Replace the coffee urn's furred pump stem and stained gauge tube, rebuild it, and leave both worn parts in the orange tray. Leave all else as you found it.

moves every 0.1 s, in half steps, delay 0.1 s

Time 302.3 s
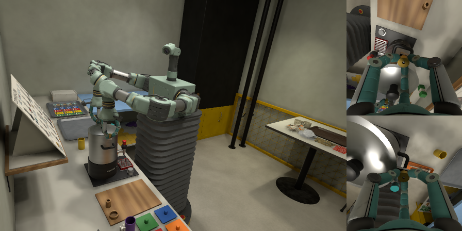C521 R407627541498600501484498599020t500482646i515509646m484510646e385565606 L435627499502600497465498406020t500517646i516490646m484492646e497571470

R502496500500648502500t500513494i486490492m514490492 L506496500500648500500
R502496500500648502500t500511495i488491493m512491493 L506496500500646500500
R502496500500648502500t500513494i486490492m514490492 L506496500500646500500
R502496500500648500500t500515493i484489490m516489490 L506496498500648500500
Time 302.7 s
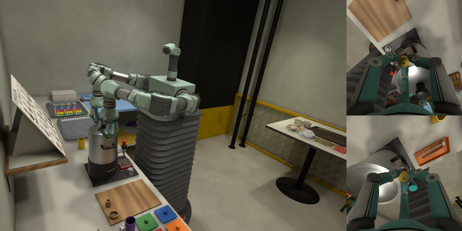C521 R407627541499600503562498579020t500482646i515509646m484510646e384569605 L435627499500600497408498461020t500517645i516490646m484492646e499567470

R502496500500648500500t500516492i482487489m518488489e494542496 L506496498500648500500
R500496500500648500500 L504496498500648500500
R500496500500648500500m518487489 L504496496500648502500t500486493i483513489m521505489
R500496500500648500500 L504496496500648502500e510492497
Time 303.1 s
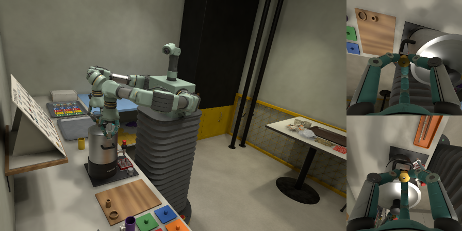C521 R407627541502600502600498508020t500482646i515509646m485510646e383575605 L435627499498600498409499542020t500518646i516491646m484493646e501564470

R500496500500648502500 L504496496500648502500
R500498502500648502500 L502496496500646500500
R500498502500648502500 L502496496500646500500
R500496502500648500500 L502496496500648500500
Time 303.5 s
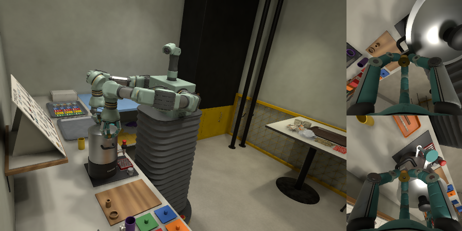C521 R408627541502600501574499433020t500482646i515509646m485510646e382581605 L436627499497600501468498595020t500518646i517492646m485493645e502562470

R500496502500646500500 L500496498500646502500
R500496502500634500500i481487488m516486489 L500496498500634502500
R502496502500616500500 L500494498500616502500m519505490
R502498502500578500500 L500494500498578500500
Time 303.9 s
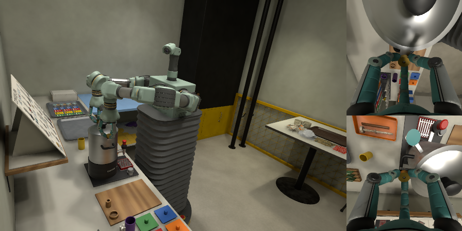C521 R407627541502600499504499400020t500482646i516508646m485510646e383587605 L436627499498600504545498589020t500518646i517492646m486492645e502560471

R502496502500542500500t500514494i483490491m512488492 L500494500498542500500
Rt500511495i486492493m509490494
Rt500512495
hold
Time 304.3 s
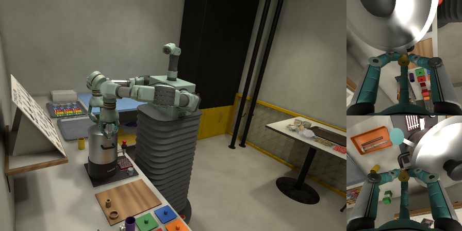C521 R407627541502600498478499402020t500481647i515508646m485509646e383589604 L436627499499600503567498575020t500518646i518492646m486492645e501559471

Li480511489m517506491
Rt500506497i493495496m505495497 Lt500492497i489506495m509503496
R500498504500498502500t500500499i500499500m501500500 L500496500500496502500t500501500i499500500m501500500
R500498504500478502500t500498500i501501500m499501500 L500496500500476502500t500502500i501499500m499499500
R500498504500446500500t500497500i502501500m498501500 L500496502500444500500t500502500i502499500m498498500
